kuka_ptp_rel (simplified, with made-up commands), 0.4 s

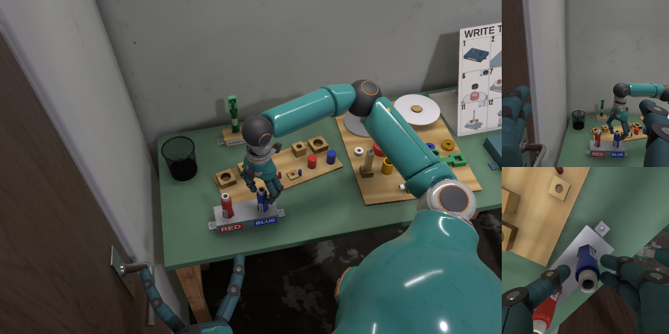R joints 125 52 -75 96 108 -95 -112, 486 -62 117, -1 0 -100, -100 -7 1, 35, tips 0 -27 146, 12 26 147, -12 25 147. L joints -15 74 99 134 -55 41 -86, 317 295 428, 77 -63 11, -63 -78 -3, 126, tips 0 75 145, 12 -74 147, -12 -74 147. Torso joints 403. Base. Camera 11 456 1068, 45 -46 -77, -76 -65 -6

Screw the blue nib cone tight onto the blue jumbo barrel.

R: GRIP(23.5)
R: SET_thumb({thumb_x 0.0, thumb_y 6.7, thumb_z 0.0})
R: SET_index({index_x 0.0, index_y -7.3, index_z 0.0})
R: SET_middle({middle_x 0.0, middle_y -7.0, middle_z -0.5})
